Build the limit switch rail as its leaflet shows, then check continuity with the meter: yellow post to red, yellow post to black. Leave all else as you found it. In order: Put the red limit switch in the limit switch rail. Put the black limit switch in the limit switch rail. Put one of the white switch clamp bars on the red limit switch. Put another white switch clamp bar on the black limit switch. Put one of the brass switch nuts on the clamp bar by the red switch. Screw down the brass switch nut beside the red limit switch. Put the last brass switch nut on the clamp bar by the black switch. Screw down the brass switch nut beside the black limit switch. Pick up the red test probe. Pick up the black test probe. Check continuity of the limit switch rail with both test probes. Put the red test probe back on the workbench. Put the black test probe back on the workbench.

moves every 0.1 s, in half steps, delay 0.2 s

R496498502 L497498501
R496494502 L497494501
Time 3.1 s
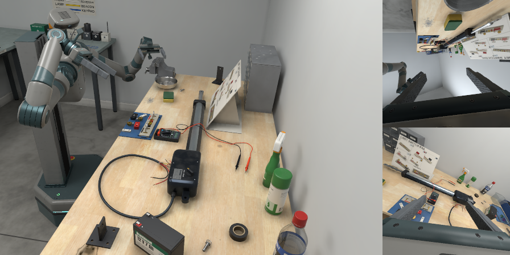C531 R421624560585550485499473404128e353648509 L453648704530507405596500530128e392713796

R497484501e500486500 L497484501e501486498
R497468501e500470500 L496468502e500470500
R497450501e500452500 L496452502e501454498
R496436502e497438501 L496438502e504442500
R496432502e496434500 L497434501e505440499
R498436503e497438501 L499436502e504440500
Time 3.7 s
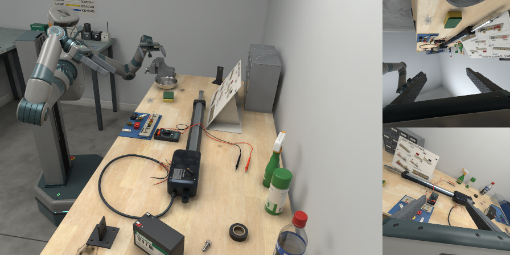C531 R421620560585550485499473404128e353644509 L453644704530507405596500530128e392709796

R499442502e500444500 L499442502e501444498
R499442502e500442500 L498442503e500444500
R497442501e500444500 L496442502e500444500
R496442502e500446500 L496444502e500446500
R496444502e500446500 L497444501e501448498
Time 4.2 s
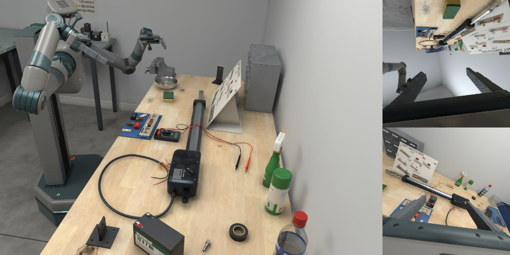C531 R421608560585550485499473404128e353631509 L453632704530507405596500530128e393697796

R496446502e500448500 L497446501e499448497
R496444502e500446500 L497444501e499446497
R496446502e503450499 L496448502e497448498
R496456502e507460500 L496458502e494456499
L496474502
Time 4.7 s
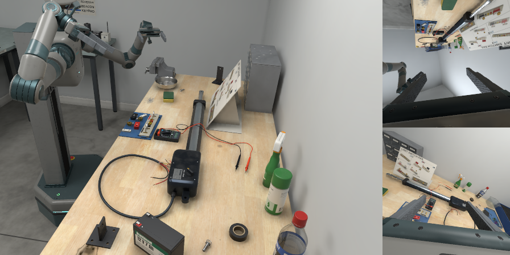C531 R421596560585550485499473404128e353620509 L453621704529507405596500530128e393686796

hold
R499494502
L499496502
hold
hold
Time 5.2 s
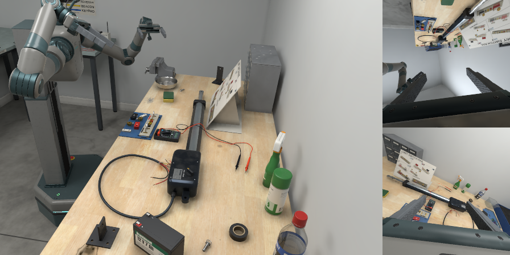C531 R421591560585550485499473404128e353615509 L453616704530507405596500530128e392680796

hold
R496498502 B500498500
B498492500
B496482500
B493470500
B491460500
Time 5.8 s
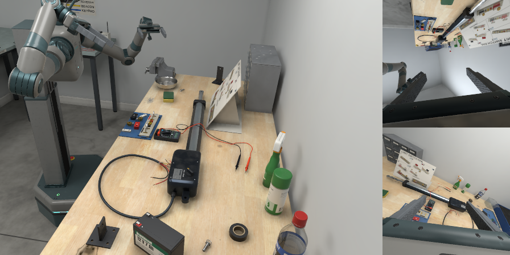C531 R421591560585550485499473404128e353615508 L453616704529507405596500530128e392680794

B489451500
B488443499
B486437499
B485434500
B485432500
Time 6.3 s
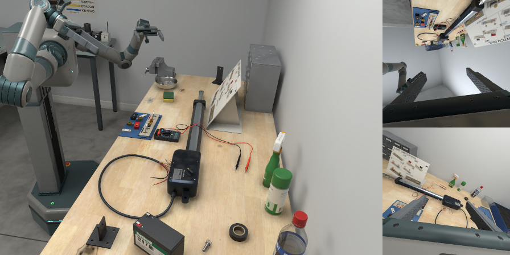C531 R418591538585550485499473404128e351615486 L450616681529507405596500529128e390680772

B485432499
B485433499
B486437500
B488443500
B490451500
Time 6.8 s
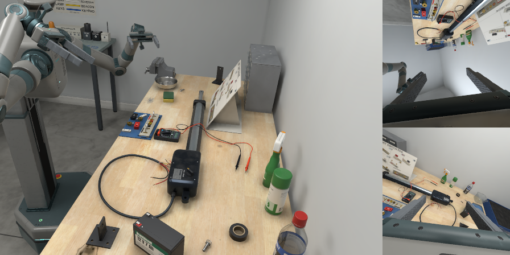C531 R414591501585550485499473404128e346615451 L447616645529507405596500529128e386680737

B491460500
B493470500
B496481499
hold
hold
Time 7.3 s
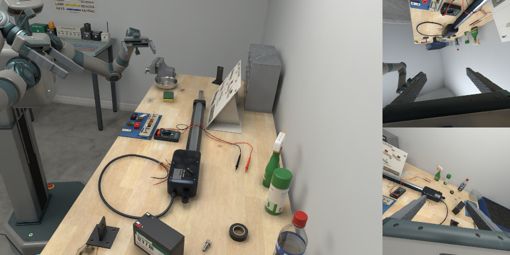C531 R412591477585550485499473404128e344614426 L444616620529507405596500529128e383680713

hold
hold
hold
hold
hold
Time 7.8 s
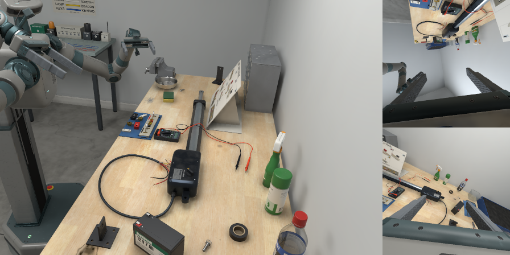C531 R412591476585550485499473404128e344614424 L444616620529507405596500529128e384680711

hold
hold
L529524461508488507491
L563548419514476515481
L588568382520466521500e564484437
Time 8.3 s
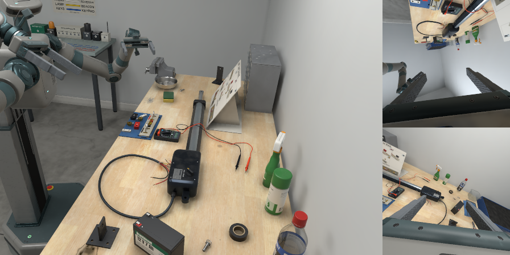C531 R411591475585550485499473404128e344615424 L444616619529507405596500529128e384680710

L598574374522462522490e573484417
L598578374524458523500e578484397
L599578377523456525489
L598578378523452525500
L598578381523450525487
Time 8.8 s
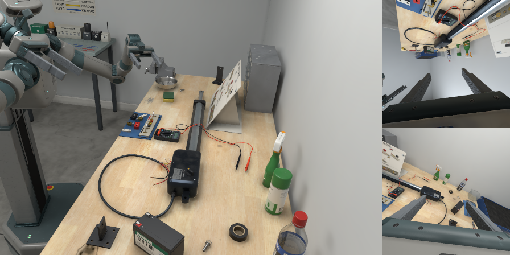C531 R412591475585550485498473404128e344614424 L460628598545524414587507548099e395677698

L595578384524446523500
L590576388524444523488
L576574400525444524500
L554574418525446528500
L515574453523454536500e534446393
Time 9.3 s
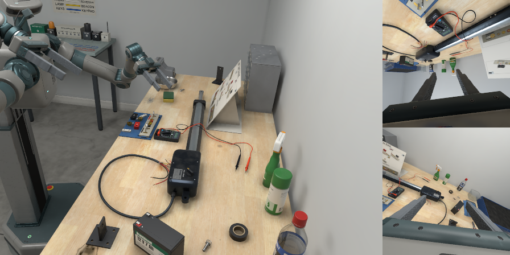C531 R411591475585550485498473404128e344614424 L481645573564545438565511576063e409673670

L476576486520464546500e532436445
L440574521517472554500e532424493
L413570542516476560500e531416522
L397562554517478563500e528410535
L387554560519478564500e525408537
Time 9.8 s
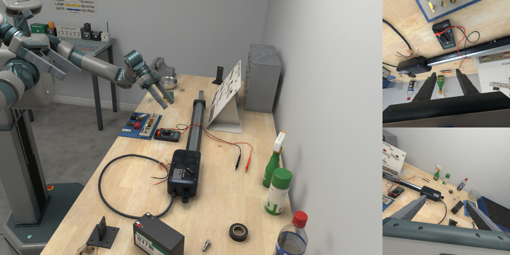C531 R411591475585550485499473404128e343614424 L483661563563570467537510592063e417662651

L381540563520478565500e522404534
L374530566521478563500e519402536
L374518566522478561500e515402534
L378514564522478559500e511408529
L398518552519482548500e507422525
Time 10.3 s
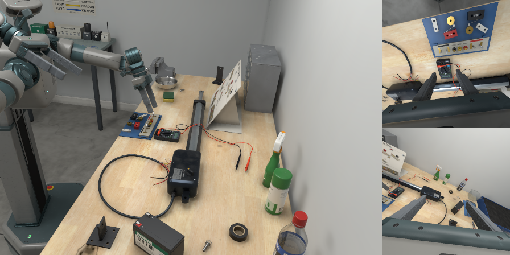C531 R411591475585550485499473404128e343614424 L462672575531594486517510598063e421644659

L422528540514486536500e502450520
L452544523508492523500e500472516
L475552511e499484513
L490542506e499490509
L495524504
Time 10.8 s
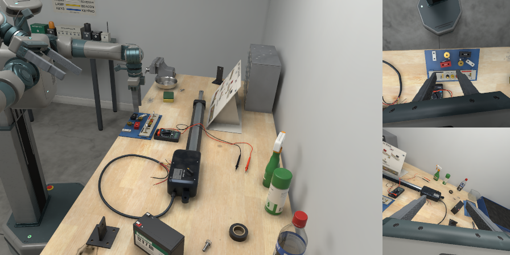C531 R411591475585550485499473404128e343614424 L443677584503600500503500600063e423630665

hold
hold
hold
hold
hold
hold
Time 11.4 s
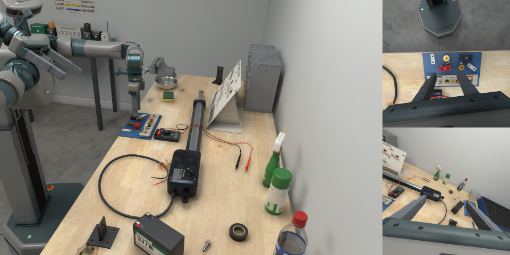C531 R411591475585550485499473404128e343614424 L442683585500600500502500600063e422629667

L496496502
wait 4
L498518499
L498538496
L498556496502500501500
L498560496
L498562496
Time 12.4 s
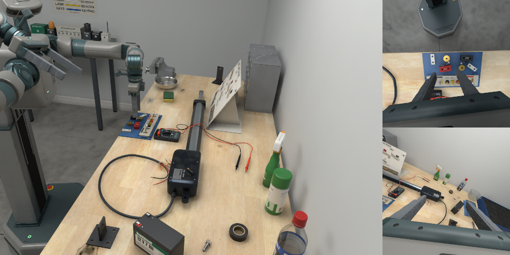C531 R411591475585550485499473404128e343614424 L442685585500600500502500600063e422630667

L498558496
L498550499
L499538502
L498524503
hold
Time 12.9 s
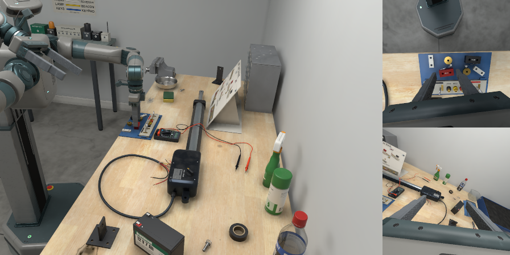C531 R411591475585550485499473404128e343614424 L442696584500600501502499600063e422637665

hold
L497498501500500500477
hold
hold
hold
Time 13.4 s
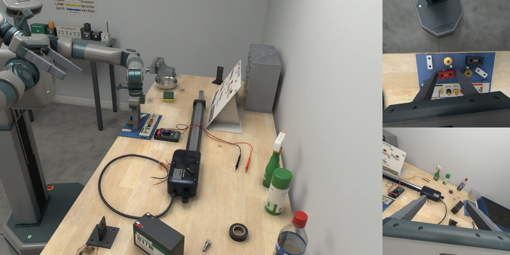C531 R411591475585550485499473404128e343614424 L442701584500600501502499600048e422639666

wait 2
L499468502498498499500
L499442502498500499500
L500422504498508499500
L500426507498520499500
L505444512500544500500
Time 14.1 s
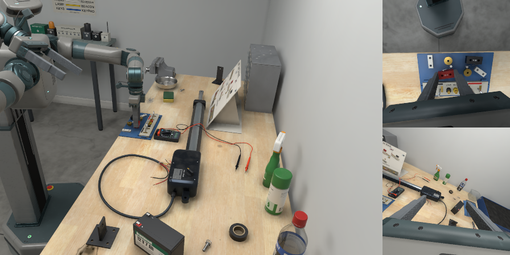C531 R411591475585550485499473404128e343614424 L442699584500600501502500600048e422637666

L510464515500566500500
L514480520499586502500
L517490523499598502500
L517496526500602500500
L517498526500604500500
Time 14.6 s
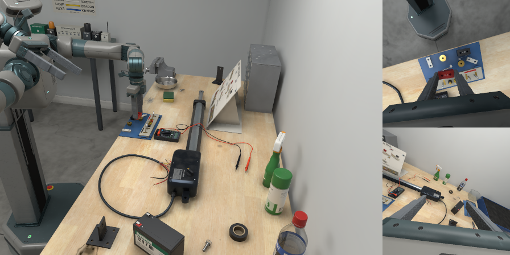C531 R411591475585550485499473404128e343614424 L444686586500600500534500594048e422630667

L517498526498606499500
L517498526498606499500
L517498526498606499500
L517498526500606500500
L517498526500606500500
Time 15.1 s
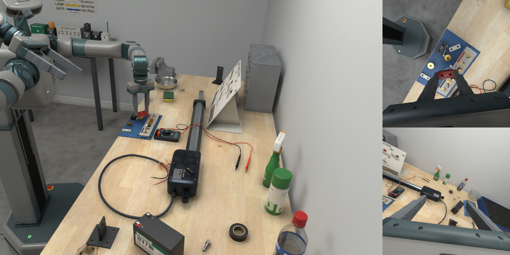C531 R411591475585550485499473404128e343614424 L448686590499600499588501547048e422629671

L517498526500606500500
L517498526501606498500
L517498526501606498500
L517498526500608500500
L517498526500608500500
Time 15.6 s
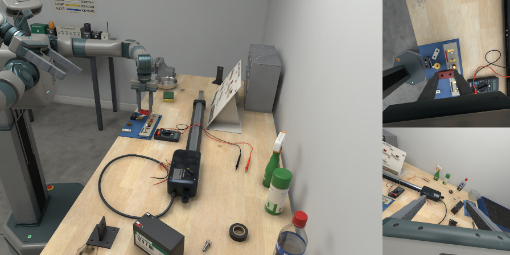C531 R411591475585550485499473404128e343614424 L452686595499600500597501475048e421628674

L517498526500606500500
L517498526500606500500
L517500526500604500500
L519502527500602500500
L520506530500596500500
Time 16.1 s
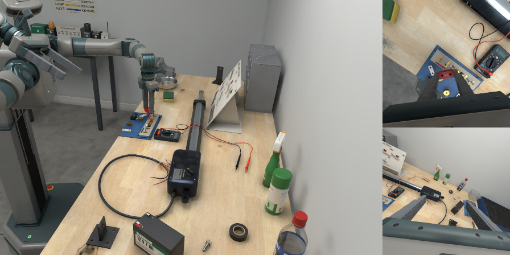C531 R411591475585550485499473404128e343614424 L456686600499600500553501415048e420627677

L522508531501588498500
L515506522501562498500
hold
hold
L498498503500504500500
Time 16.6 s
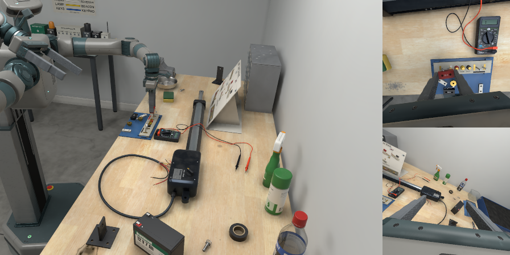C531 R411591475585550485499473404128e343614424 L460688606500600501491501400048e420627680

hold
hold
hold
L497500501
L498500499498500499500
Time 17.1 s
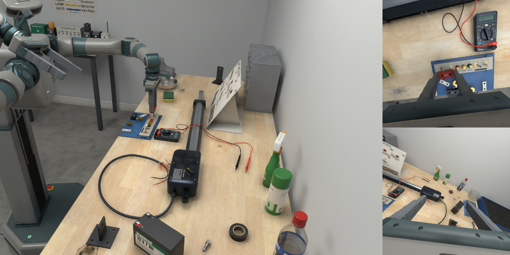C531 R411591475585550485499473404128e343614424 L461688606500600501486501401048e420627680

L500502500
L500504500497500501500
L499508502
L497510501
L497512501
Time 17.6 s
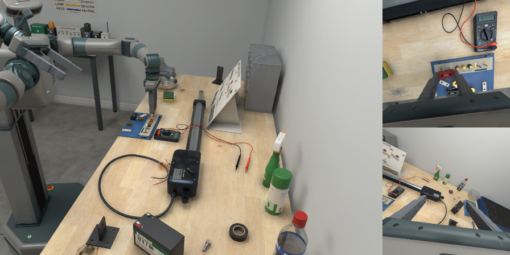C531 R411591475585550485499473404128e343614424 L461688606500600500486500401048e419627680

L497512501
L496514502
L496514502
L498514503
L499512502
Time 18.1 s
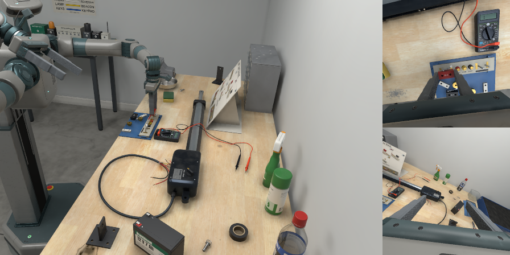C531 R411591475585550485499473404128e343614424 L461691606499600500486500401048e419629680

L499512502
L497512501
L497512501
L497512501
L499512502
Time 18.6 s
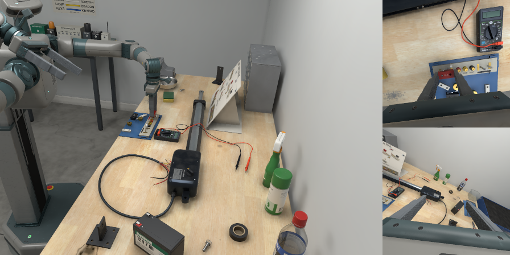C531 R411591475585550485499473404128e343614424 L461694606499600500486500401048e419630680

L499512502
L498512503
L496512502
L496510502
L497506501
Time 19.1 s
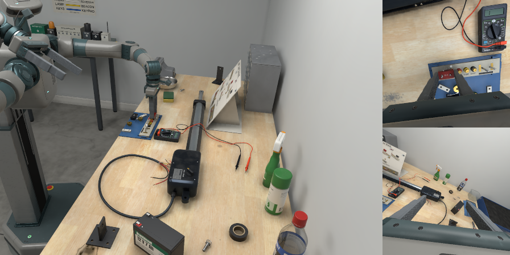C531 R411591475585550485499473404128e343614424 L461697606499600500486500401048e419632680

L497498501
hold
hold
hold
hold
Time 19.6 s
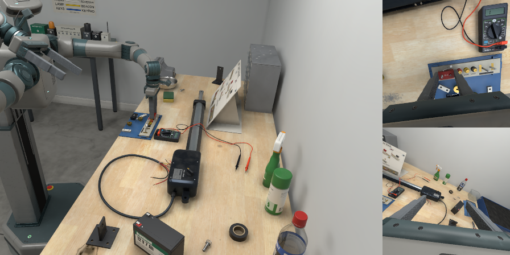C531 R411591475585550485499473404128e343614424 L461698606500600500486500401048e419633680

hold
L497498501500500500510
L497498501500500500506
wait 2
L498484503
L496460502499500497500
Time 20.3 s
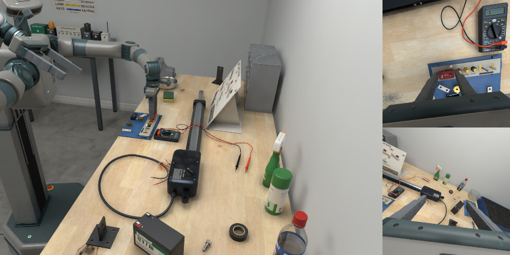C531 R411591475585550485499473404128e343614424 L461698606499600500486500401054e419632680

L482446503499502497503
L454452504499504497500
L425468506500506500504
L401484508500508500500
L394494508500508500500
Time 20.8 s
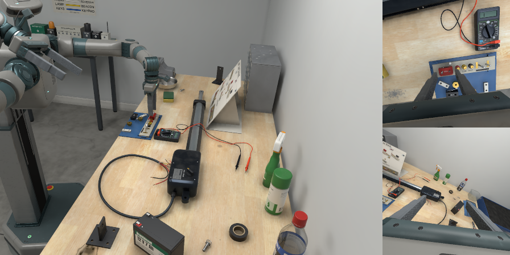C531 R411591475585550485499473404128e343614424 L458691606501600499485500401057e419629682

L399500507499508502500
L416506505501508503500
L438508504
L459510504
L476506502
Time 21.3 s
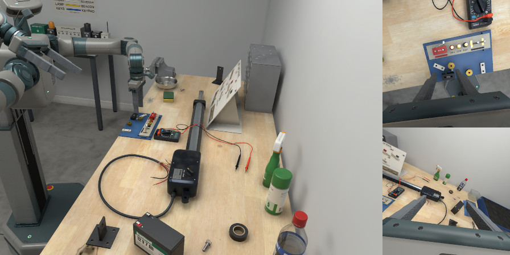C531 R411591475585550485499473404128e343614424 L440690607501600499480500402061e416629689

hold
hold
hold
hold
L499522502
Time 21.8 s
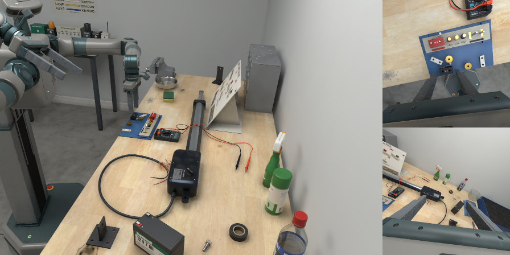C531 R411591475585550485499473404128e343614424 L434691607500600500478500402061e416630690

L499542502
L499554502
L499548502
L499530502
hold
hold
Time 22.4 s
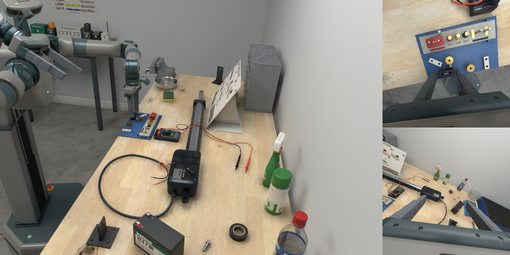C531 R411591475585550485499473404128e343614424 L435698607500600500478500402061e415635690

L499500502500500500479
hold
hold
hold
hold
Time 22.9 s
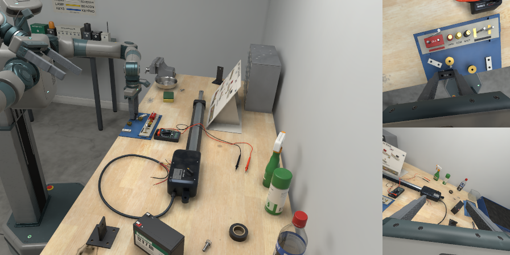C531 R411591475585550485499473404128e343614424 L435701607500600500478500402048e415636690

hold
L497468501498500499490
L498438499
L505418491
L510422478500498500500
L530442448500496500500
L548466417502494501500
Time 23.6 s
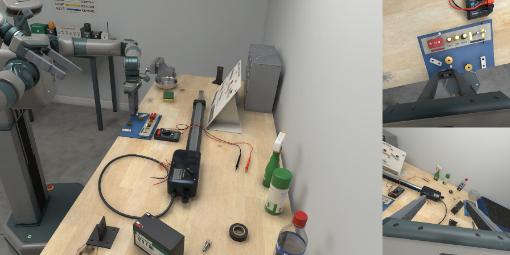C531 R411591475585550485499473404128e343614424 L435694607500600499478499402049e416632690

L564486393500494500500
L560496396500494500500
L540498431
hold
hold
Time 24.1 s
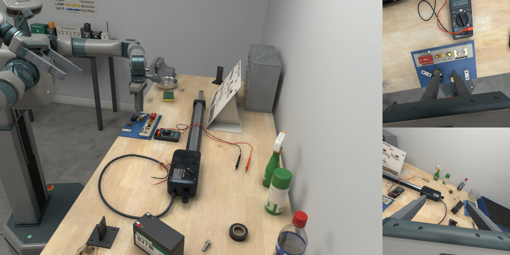C531 R412591475585550485498473404128e343614424 L446686589499600500482500402038e421627673

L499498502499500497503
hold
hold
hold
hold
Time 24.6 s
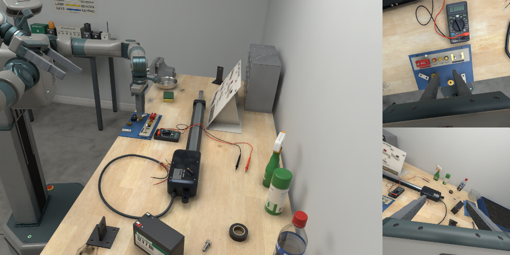C531 R411591475585550485499473404128e343614424 L447686587500600500482500402041e422626668

hold
L476496534500500500512
L455496566500500500522
L440500588
L440508588
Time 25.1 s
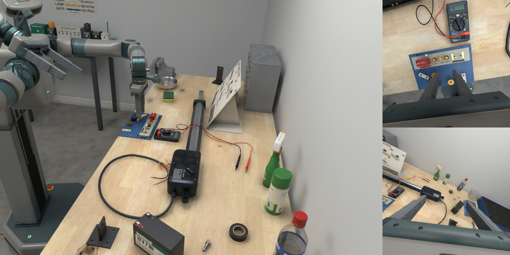C531 R411591475585550485499473404128e343614424 L446686588500600500482500402058e422626669

L450522571
L465532549
L480528527
L490516513
hold
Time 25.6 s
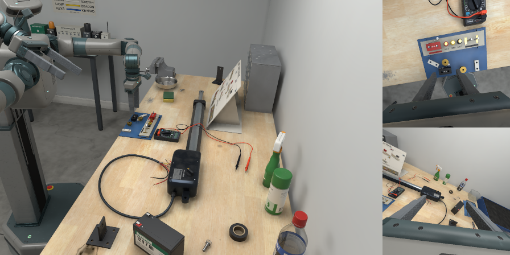C531 R411591475585550485499473404128e343614424 L436690603501600500482500402063e418629685

hold
hold
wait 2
L499514502500498500500
L499530502500496500500
L499544502
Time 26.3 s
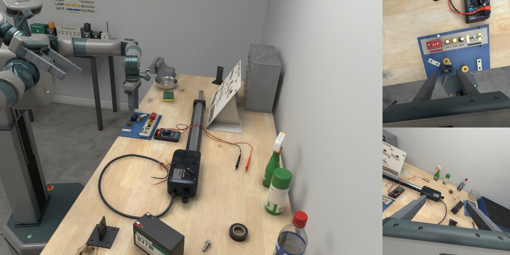C531 R411591475585550485499473404128e343614424 L435691604500600500482500402063e417630687

L499546502
L499536502
L497526501
hold
L499506502
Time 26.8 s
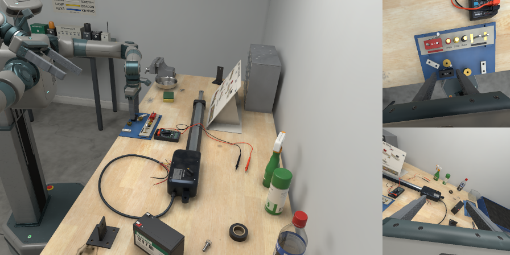C531 R411591475585550485499473404128e343614424 L436699604500600500484500401063e417635687

hold
L499500502500500500477
hold
L496498502
hold
